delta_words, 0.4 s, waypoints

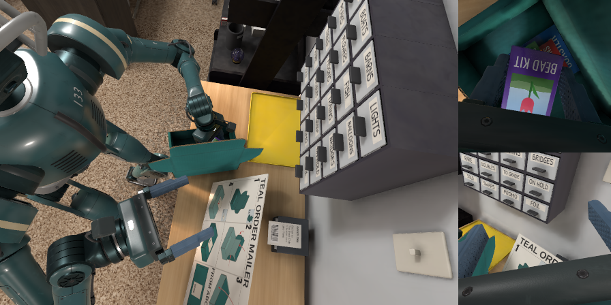R -19 458 64, 90 7 43, 43 -36 -83, 110. L 36 803 329, 28 94 -19, -56 0 -83, 54. Base. Camera 917, 10 93 35, 99 -10 0

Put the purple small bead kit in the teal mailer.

R right 0 L right 2 down 17 near 11 tipaway 0 close 10
